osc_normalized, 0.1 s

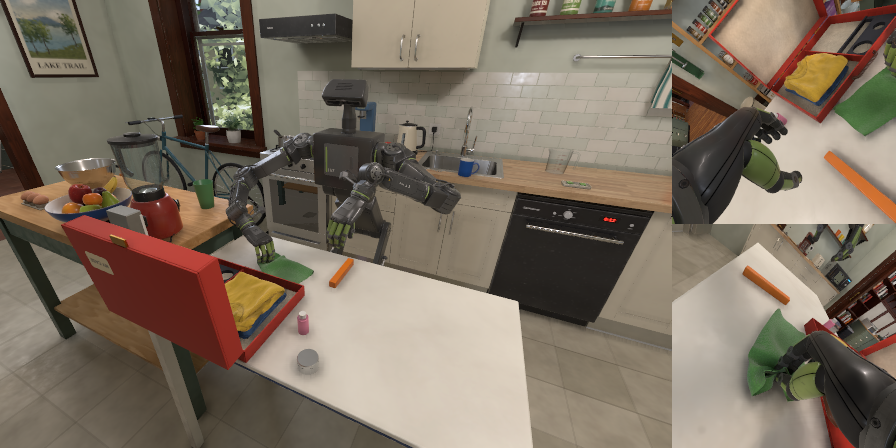R 500 -115 819, 6 23 -97, 19 95 24, 0, tips 15 44 122, 22 56 126, 4 54 125, -12 49 122, -28 50 109. L 515 207 999, 0 -1 -100, -94 34 -1, 60, tips 15 -9 124, 21 -84 125, 4 -84 126, -13 -84 122, -28 -87 109. Base. Camera 1263 560 1469, -80 -40 -45, -45 89 1

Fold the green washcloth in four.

[-0.001, -0.004, 0.010, -0.011, 0.008, 0.000, 1.00, 0.000, 0.000, 0.000, 0.000, 0.000, 0.000, 0.000, 0.000, 0.000, 0.000, 0.000, 0.000, 0.000, 0.000, 0.000, 0.000, 0.000, 0.000, 0.000, 0.000, 0.000, -0.24, 0.000, 0.000, 0.000, 0.000, 0.000, 0.000, 0.000, 0.000, 0.000, 0.000, 0.000, 0.000, 0.000, 0.000, 0.000, 0.000, 0.000, 0.000]
